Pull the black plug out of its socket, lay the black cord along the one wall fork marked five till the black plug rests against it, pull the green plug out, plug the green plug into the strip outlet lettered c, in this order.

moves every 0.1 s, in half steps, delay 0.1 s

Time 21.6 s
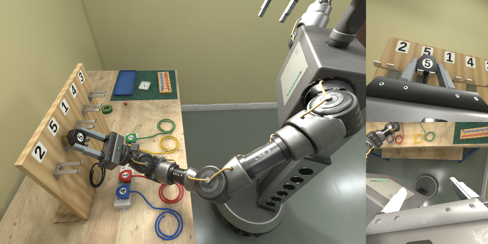C546 R592558454465590474462512592110e674508512 L427604330426433494492500600049e528631308

hold
L500500500500500500515
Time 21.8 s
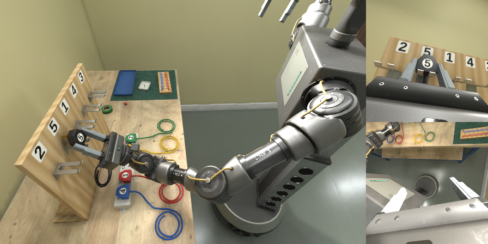C546 R592558454465590474462512592110e674508512 L427604330426433494492500600049e528631308

hold
hold
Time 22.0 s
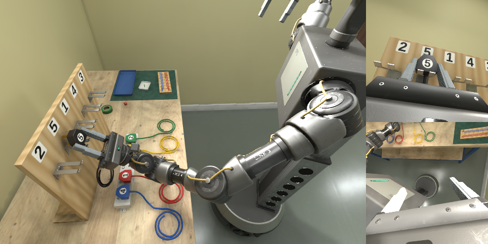C546 R592558454465590474462512592110e674508512 L427604330426433494492500600050e528631308

hold
hold
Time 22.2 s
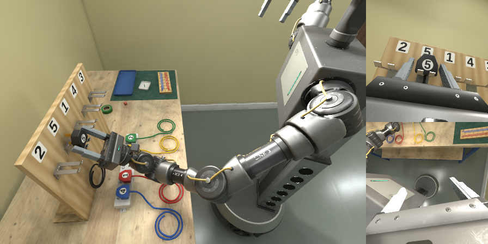C546 R592558454465590474462512592110e674508512 L427604330426433494492500600064e528631308

L510506501499500494500
L528516501500500484500
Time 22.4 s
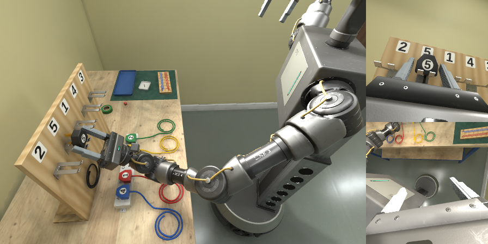C546 R592558454465590474462512592110e674508512 L427604330426433494492500600064e528631308

L542528501501504474500
L549534505502510466500
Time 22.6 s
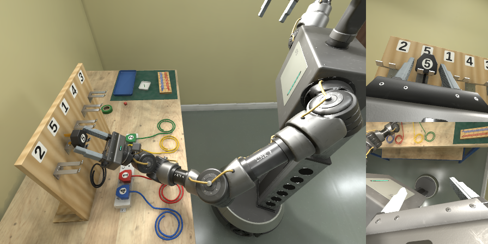C546 R592558455465590474462512592110e674508512 L429605330423436494492500600064e530631304

L547536507500514464500
L542538511498518464492
